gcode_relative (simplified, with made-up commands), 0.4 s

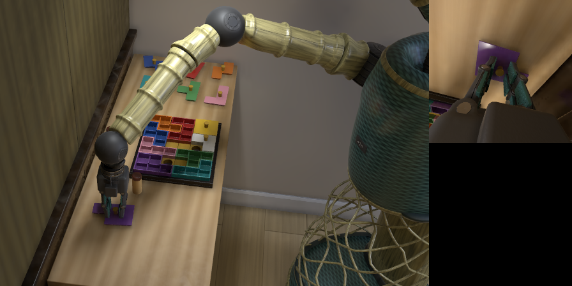R 936 -43 31, 0 0 -100, 95 -31 0, 27. Camera 1086 1117 1291, -27 -71 -65, -95 29 7

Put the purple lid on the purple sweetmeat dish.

G91 G1 X0.0 Y0.4 Z-3.4
